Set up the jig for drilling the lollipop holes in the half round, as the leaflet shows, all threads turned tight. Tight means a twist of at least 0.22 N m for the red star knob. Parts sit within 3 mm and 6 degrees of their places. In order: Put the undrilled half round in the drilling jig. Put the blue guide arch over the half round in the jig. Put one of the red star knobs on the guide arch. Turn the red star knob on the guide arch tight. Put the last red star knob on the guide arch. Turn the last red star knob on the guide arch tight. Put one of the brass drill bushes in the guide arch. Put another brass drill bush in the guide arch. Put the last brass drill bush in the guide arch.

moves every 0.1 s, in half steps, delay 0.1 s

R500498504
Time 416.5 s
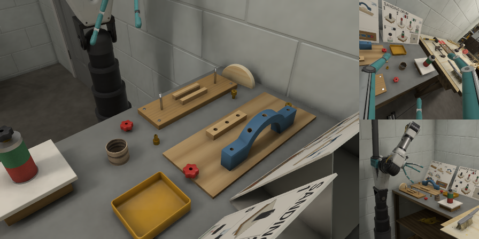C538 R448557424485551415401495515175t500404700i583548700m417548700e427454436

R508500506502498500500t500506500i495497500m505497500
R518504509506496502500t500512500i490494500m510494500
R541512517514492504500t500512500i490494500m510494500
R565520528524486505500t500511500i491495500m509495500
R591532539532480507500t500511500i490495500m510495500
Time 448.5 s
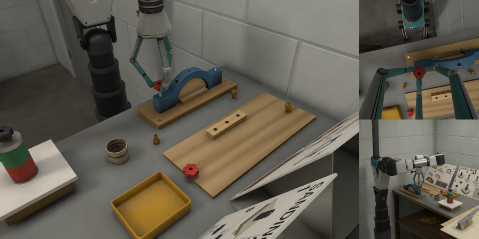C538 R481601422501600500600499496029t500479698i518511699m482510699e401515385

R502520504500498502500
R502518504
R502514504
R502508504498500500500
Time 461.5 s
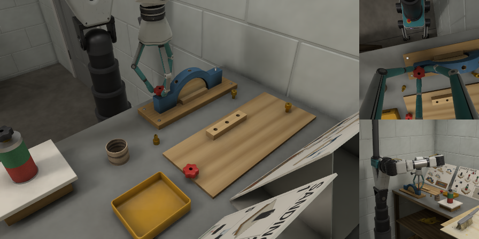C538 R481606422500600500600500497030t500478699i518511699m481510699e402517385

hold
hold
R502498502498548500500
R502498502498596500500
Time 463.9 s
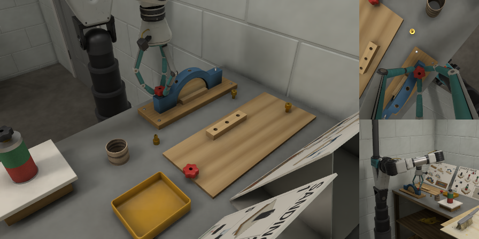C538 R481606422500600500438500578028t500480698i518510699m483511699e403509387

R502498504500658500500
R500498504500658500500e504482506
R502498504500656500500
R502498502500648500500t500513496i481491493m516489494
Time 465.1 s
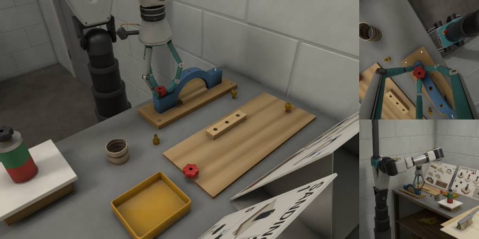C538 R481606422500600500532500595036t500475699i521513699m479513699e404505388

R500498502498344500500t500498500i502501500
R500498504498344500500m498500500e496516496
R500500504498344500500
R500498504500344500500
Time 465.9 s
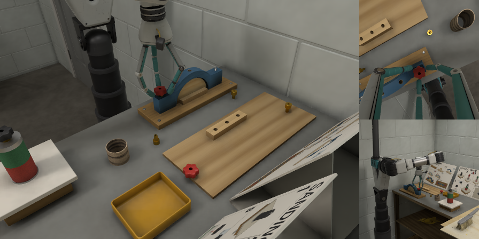C538 R481606422500600500402500519043t500472699i524514699m476514699e403511386

R500498502500344500500e496510496
R500500502500344500500
R502498502500344500500
R500498504500344500500
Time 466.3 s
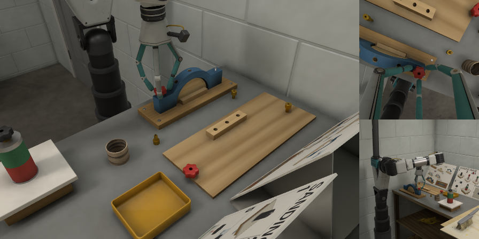C538 R481606422500600500422500438043t500472699i524514699m476514699e403513386

R500498504500344500500
R500498502500344500500e492510496
R500498504500344500500
R502498502500342500500
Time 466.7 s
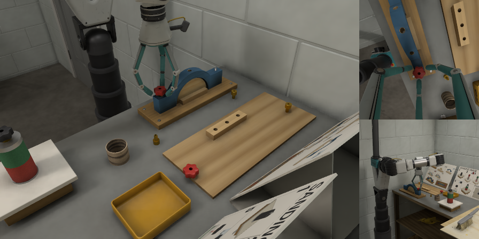C538 R481606422500600500495500400043t500472699i524514699m476514699e403515386

R500498504500342500500
R500498502500342500500
R500498502500344500500e496508498
R500498504500352500500t500501500i498499500m502499500
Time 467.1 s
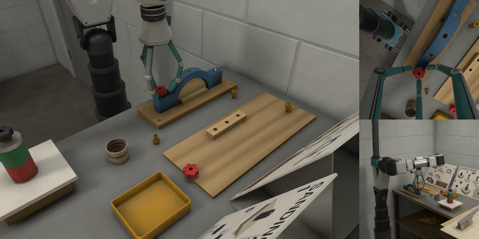C538 R481606422500600500573500432043t500472699i524514699m476514699e402517385

R502498504500388500500t500507500i493496500m507496500
R502498504500432500500t500510500i490495500m510495500
R502498502500468500500t500500501i499500500m501500500
Rt500504498i493496497m507496497
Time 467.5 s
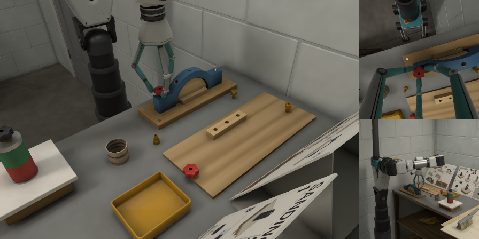C538 R481606422500600500600500492032t500477699i519511700m481511699e402518385

Rt500512496i485490494m516491494
Rt500518494i477486491m523487491
R500498504
Rm521488492
R500498504500526500500i478488491
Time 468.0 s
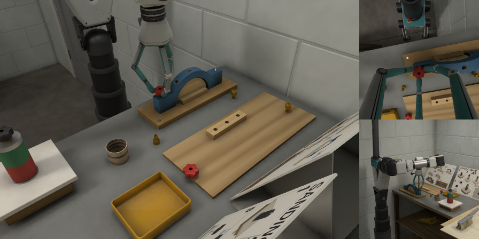C538 R481606422500600500600500497028t500479698i518510699m483510698e402518385

R500498504500572500500
R500498504500616500500e502492502
R500498504500642500500
R500498504500652500500
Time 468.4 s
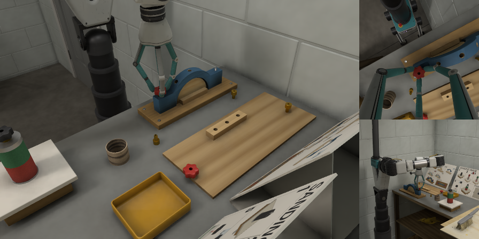C538 R481606422500600500592500460028t500479698i518511698m483510698e402518385

R500498504500656500500
R500498504500656500500e502490502
R500498504500656500500
R502498504500656500500
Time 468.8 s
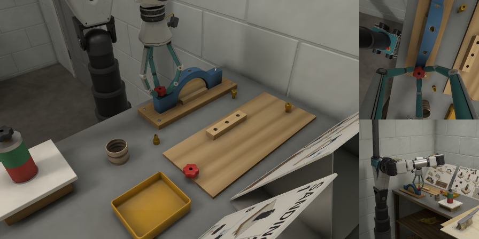C538 R481606422500600500531500405028t500479698i517511698m483510698e402516385

R502498504500658500500
R502498504500658500500
R502498504500658500500e496488500
R502498504500656500500
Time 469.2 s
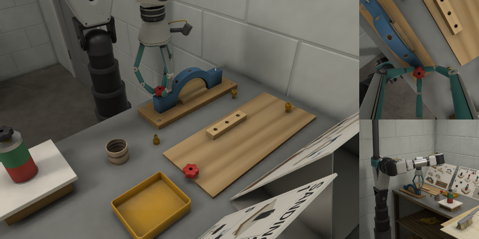C538 R481606422500600500448500415028t500479698i517511698m483511698e403515386

R502498502500656500500
R502498502500656500500
R502498502500658500500e498484502
R502498502500658500500t500515495i478487491m521486491
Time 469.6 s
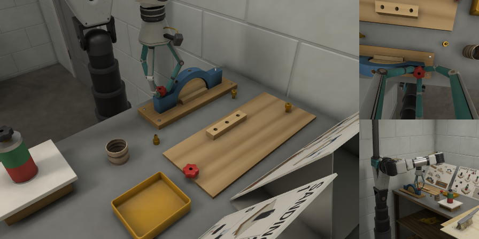C538 R481606422500600500401500483028t500479698i518511698m483511698e403513386

R502498502500658500500
R502498502498656500500
R502498502498656500500
R502498502498656500500
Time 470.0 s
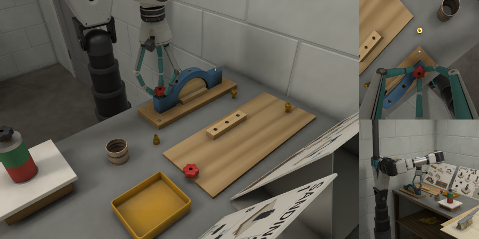C538 R481606422500600500423500563028t500479698i518511698m483510698e403510387

R502498502500658500500e502484504
R502498502500658500500
R502498502500658500500
R500498502500656500500
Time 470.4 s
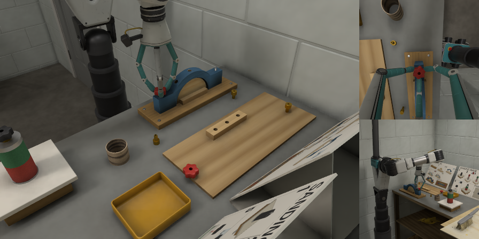C538 R481606422500600500498500600028t500479698i518511698m483510698e404507387

R500498502500656500500e502478506
R500498502500632500500t500508498i488494496m511493496
R500498502500592500500t500501500i500500501m501500500
R500498502500524500500t500499500i501500500m499500500
